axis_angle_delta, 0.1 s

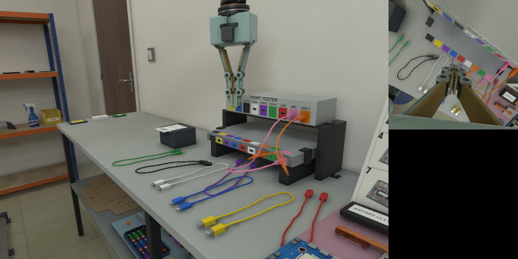R 843 -332 223, 1 -1 -100, 44 -90 2, 0. Camera 268 -917 343, 56 79 -25, 81 -59 -4

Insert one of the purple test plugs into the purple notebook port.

position: 0.1 0.0 0.0; rotation: 0.85 0.50 -0.17 0.7
